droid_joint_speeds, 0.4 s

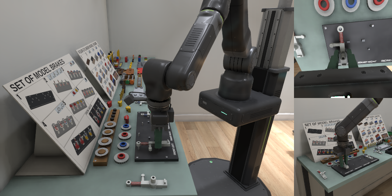R joints -25 50 82 0 48 49, 571 162 41, -1 0 -100, -42 -91 0, 21. Torso joints 472. Base. Camera 825 612 405, -40 -83 -38, -90 43 0

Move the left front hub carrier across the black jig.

[0.00, 0.06, 0.01, 0.00, -0.07, 0.00, 1.00, 0.000, 0.000, 0.000, 0.000]
